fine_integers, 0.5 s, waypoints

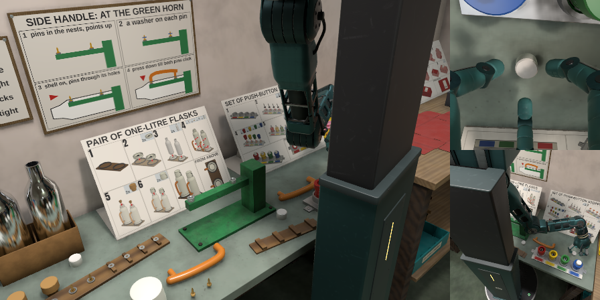R 147 -457 796, 0 0 -100, 61 80 0, 52, tips 0 -34 153, 30 17 153, -30 17 152. Base. Camera -327 627 1391, 63 -64 -44, -73 -68 -5
14695,-45688,79646,-10023,-29738,38,5184,0,-3442,15268,2958,1708,15255,-2952,1705,15241,0,0,0

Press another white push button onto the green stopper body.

14685,-45655,76428,-10020,-29734,14,3401,0,-2380,15266,2185,1192,15254,-2226,1316,15240,-7,2,-1
